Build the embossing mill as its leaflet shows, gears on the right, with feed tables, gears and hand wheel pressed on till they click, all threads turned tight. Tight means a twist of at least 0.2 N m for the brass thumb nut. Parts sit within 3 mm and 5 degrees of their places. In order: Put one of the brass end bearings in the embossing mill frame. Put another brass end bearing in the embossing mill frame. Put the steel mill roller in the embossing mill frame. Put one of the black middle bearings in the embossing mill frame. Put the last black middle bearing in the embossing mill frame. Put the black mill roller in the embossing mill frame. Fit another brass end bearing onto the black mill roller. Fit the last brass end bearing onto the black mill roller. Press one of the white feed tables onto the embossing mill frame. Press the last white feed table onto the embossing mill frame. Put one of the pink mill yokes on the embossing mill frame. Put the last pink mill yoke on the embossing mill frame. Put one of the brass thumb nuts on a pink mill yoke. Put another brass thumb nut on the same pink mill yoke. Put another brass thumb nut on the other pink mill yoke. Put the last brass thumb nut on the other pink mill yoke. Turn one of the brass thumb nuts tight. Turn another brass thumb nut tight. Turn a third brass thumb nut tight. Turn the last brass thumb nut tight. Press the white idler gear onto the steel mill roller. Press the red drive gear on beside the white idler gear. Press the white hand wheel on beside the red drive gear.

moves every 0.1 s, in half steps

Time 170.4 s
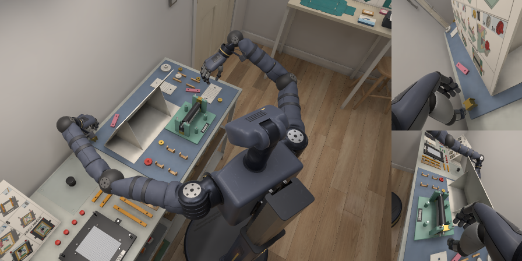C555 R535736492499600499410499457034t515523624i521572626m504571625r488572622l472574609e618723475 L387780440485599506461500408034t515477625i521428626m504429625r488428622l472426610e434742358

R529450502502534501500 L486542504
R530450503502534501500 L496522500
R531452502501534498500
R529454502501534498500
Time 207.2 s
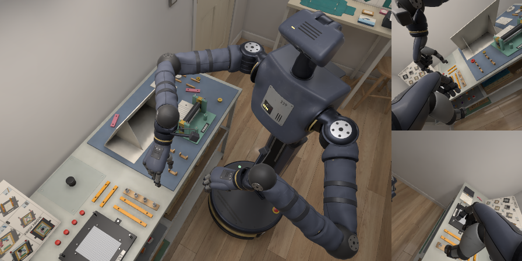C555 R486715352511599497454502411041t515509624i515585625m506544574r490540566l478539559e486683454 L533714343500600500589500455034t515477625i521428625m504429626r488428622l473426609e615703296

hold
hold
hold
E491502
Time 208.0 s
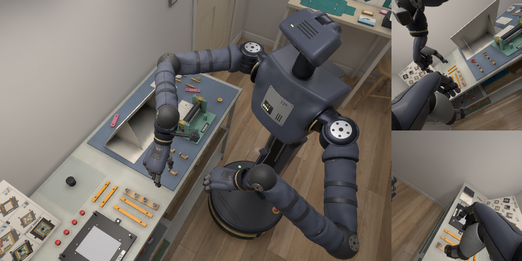C555 R486715352511599497454502411041t515509624i515585625m506544574r490540566l478539559e486683454 L533714343500600500589500455034t515477625i521428625m504429626r488428622l473426609e615703296

E363529
E363529
E377526
E404520
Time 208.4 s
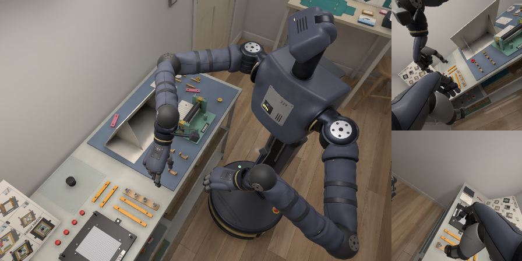C555 R486715352511599497454502411041t515509624i515585625m506544574r490540566l478539559e486683454 L533714343500600500589500455034t515477625i521428625m504429626r488428622l473426609e615703296

E440513
hold
hold
hold
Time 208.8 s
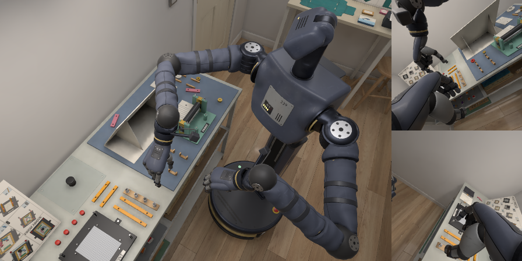C555 R486715352511599497454502411041t515509624i515585625m506544574r490540566l478539559e486683454 L533714343500600500589500455034t515477625i521428625m504429626r488428622l473426609e615703296

hold
hold
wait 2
Re502526495
Re505554487
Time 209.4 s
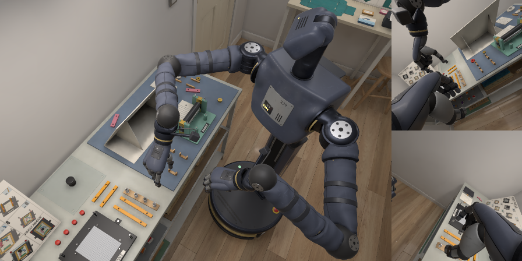C555 R486715352511599497454502411041t515509624i515585625m506544574r490540566l478539559e486685454 L533714343500600500589500455034t515477625i521428625m504429626r488428622l473426609e615703296

Re509568478
Re514570478
Re518568469
Re522564467
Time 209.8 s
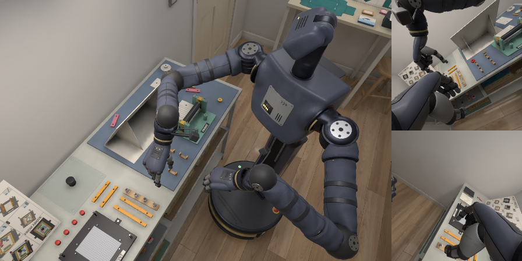C555 R486715352511599497454502411041t515509624i515585625m506544574r490540566l478539559e489700449 L533714343500600500589500455034t515477625i521428625m504429626r488428622l473426609e615703296

Re527564465
Re532560460
Re536556459
Re539554457
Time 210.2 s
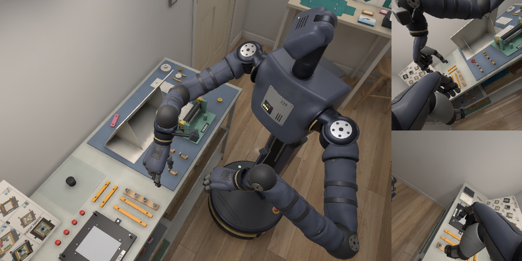C555 R486715352511599497454502411041t515509624i515585625m506544574r490540566l478539559e495713441 L533714343500600500589500455034t515477625i521428625m504429626r488428622l473426609e615703296

Re542548453
Re536534463
hold
hold
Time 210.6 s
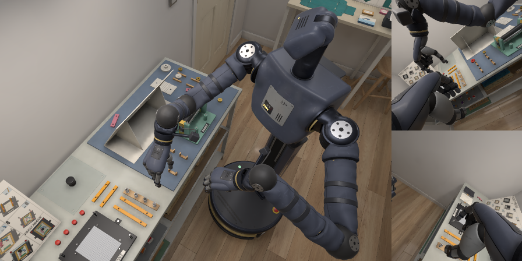C555 R486715352511599497454502411041t515509624i515585625m506544574r490540566l478539559e502720434 L533714343500600500589500455034t515477625i521428625m504429626r488428622l473426609e615703296

hold
R499498521t500498500i500502500e490500520
R500498542t500490500i500510500e476500547
R501498572t500489500i500511500e466498578
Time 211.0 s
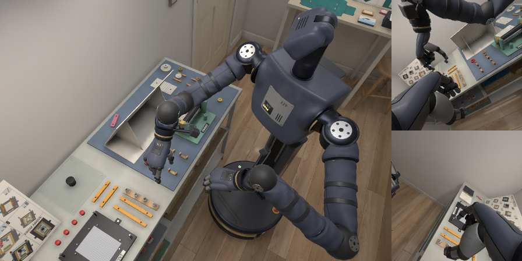C555 R486715358510599497454502411049t515503625i515591625m506544574r490540566l478539559e500720439 L533715343500600500589500455034t515477625i521428625m504429626r488428622l473426609e615703296

R501498595501502502500t500492500e472506589
R501498608e475506601
R502500612e477498611
R501498613e480484625
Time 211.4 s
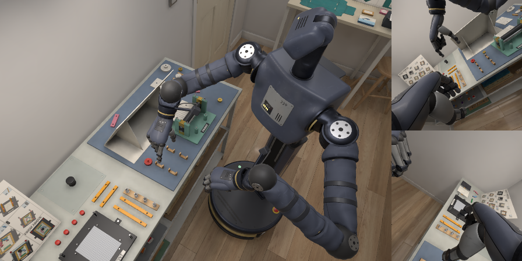C555 R486715381509600497453501412057t515498625i515596625m506544574r490540566l478539559e494720460 L533714343500600500589500455034t515477625i521428625m504429626r488428622l473426609e615703296

R503498612500500500500e493488621
R502496615
R503498614503500501500
R501498613
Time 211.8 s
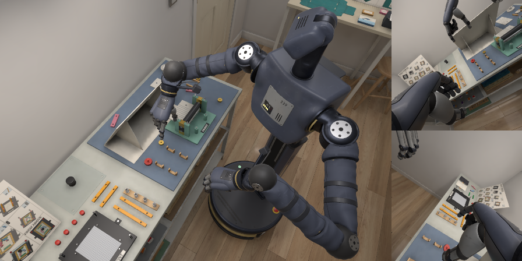C555 R486714402508600497452501412057t515498625i515596625m506544574r490540566l478539559e494719485 L533714343500600500589500455034t515477625i521428625m504429626r488428622l473426609e616703296

R501498613
R501498613500500500500
R501498613
R499498614e563482609
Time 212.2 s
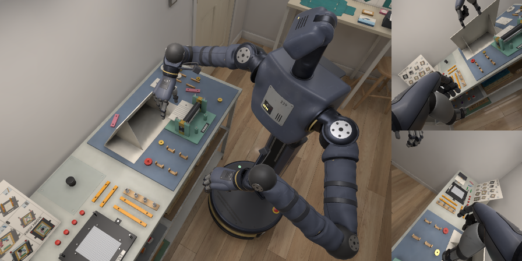C555 R486714429507600497452501412057t515498625i515596625m506544574r490540566l478539559e504716510 L533714343500600500589500455034t515477625i521428625m504429626r488428622l473426609e616703296

R495498611503500501500e568494592
R486502609504502503500e566516564
R478504608e560534538
R469508608503500501500e558530532
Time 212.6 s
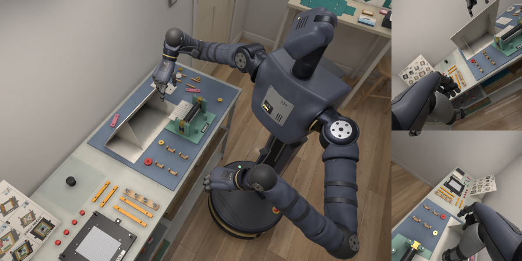C555 R484714449505600497452500412057t515498625i515596625m506544574r490540566l478539559e518719524 L534714343500600500589500455034t515477625i521428625m504429626r488428622l473426609e615703296

R463510608503502501500e555514536
R461510608504502503500e548508530
R460510606e539502526
R456510603502502504500e533496522
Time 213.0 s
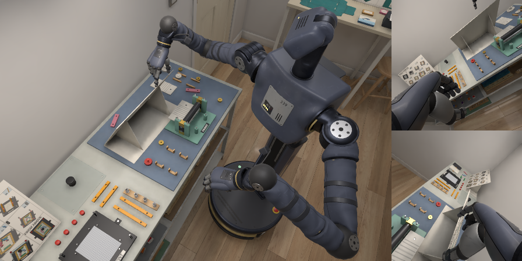C555 R475716474503600498451500413057t515498625i515596625m506544574r490540566l478539559e528722530 L533714343500600500589500455034t515477625i521428625m504429626r488428622l473426609e615703296

R454512604e529490524
R454512604504502503500e524484522
R456516603e513488514
R455524601502502504500e507496505
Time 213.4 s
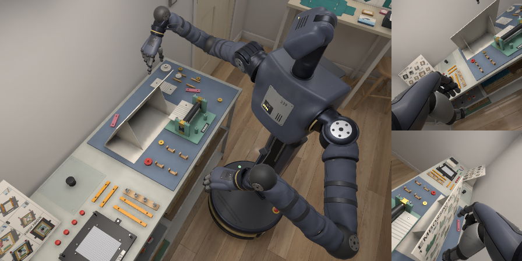C555 R465719496501600499450500413057t515498625i515596625m506544574r490540566l478539559e533720535 L533714343500600500589500455034t515477625i521428625m504429626r488428622l473426609e615703296

R457538596
R464558586
R471576574503500501500
R485592562
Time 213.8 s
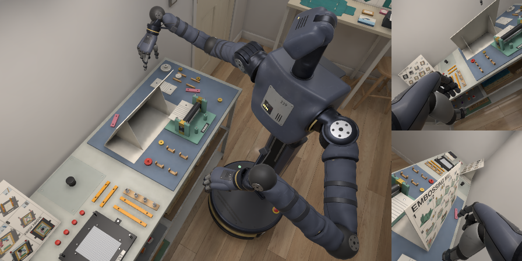C555 R458732513500600499450499413057t515498625i515596625m506544574r490540566l478539559e535721535 L533714343500600500589500455034t515477625i521428625m504429626r488428622l473426609e615703296

R503598556
R515602550
R520600546
R523600544
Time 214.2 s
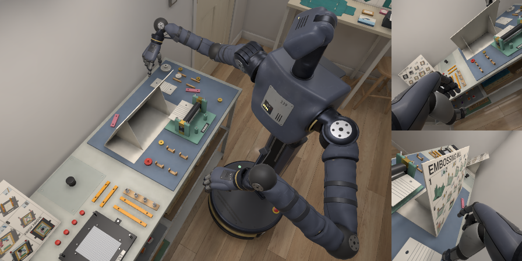C555 R460751523500600500450500413057t515498625i515596625m506544574r490540566l478539559e542729533 L533714343500600500589500455034t515477625i521428625m504429626r488428622l473426609e615703296

R527600543
R527600543
R526600541
R524596537
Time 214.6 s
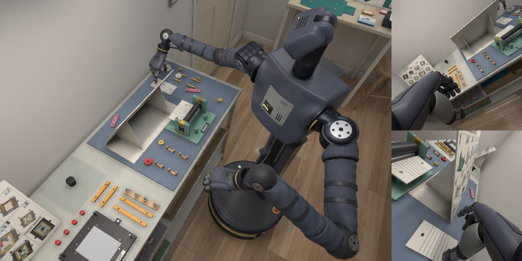C555 R466775533500600500450500413057t515498625i515596625m506544574r490540566l478539559e548735530 L533714343500600500589500455034t515477625i521428625m504429626r488428622l473426609e615703296

R519590531
R511570519
R503548507
R500524500
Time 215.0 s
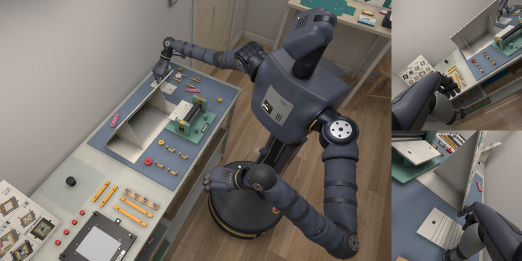C555 R469789537500600500450500413057t515498625i515596625m506544574r490540566l478539559e549738528 L533714343500600500589500455034t515477625i521428625m504429626r488428622l473426609e615703296

hold
hold
hold
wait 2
R500512500
